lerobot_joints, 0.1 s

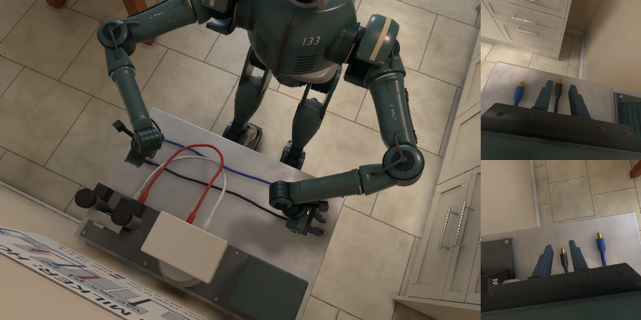R joints 85 45 -97 92 -113 99 -47, 500 -326 66, 2 -46 -89, -100 -7 2, 32. L joints 92 32 -115 93 -110 105 -28, 477 290 60, 1 69 -72, 100 0 0, 32. Torso joints 354. Base. Camera 706 130 1072, -30 -13 -94, -42 91 0
{"right_j1.pos": 84.9, "right_j2.pos": 45.0, "right_j3.pos": -96.9, "right_j4.pos": 91.8, "right_j5.pos": -113.2, "right_j6.pos": 99.3, "right_j7.pos": -46.5, "right_grip.pos": 29, "left_j1.pos": 92.1, "left_j2.pos": 31.6, "left_j3.pos": -114.8, "left_j4.pos": 92.7, "left_j5.pos": -110.1, "left_j6.pos": 104.8, "left_j7.pos": -27.9, "left_grip.pos": 29, "t1.pos": 354.3, "forward.pos": 0.0, "left.pos": 0.0, "turn_left.pos": 0.0}

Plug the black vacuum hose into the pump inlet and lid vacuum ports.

{"right_j1.pos": 84.3, "right_j2.pos": 44.0, "right_j3.pos": -96.9, "right_j4.pos": 91.4, "right_j5.pos": -113.2, "right_j6.pos": 99.2, "right_j7.pos": -45.6, "right_grip.pos": 29, "left_j1.pos": 91.6, "left_j2.pos": 31.5, "left_j3.pos": -115.0, "left_j4.pos": 92.1, "left_j5.pos": -110.4, "left_j6.pos": 104.4, "left_j7.pos": -27.8, "left_grip.pos": 29, "t1.pos": 354.3, "forward.pos": 0.1, "left.pos": 0.0, "turn_left.pos": 0.0}
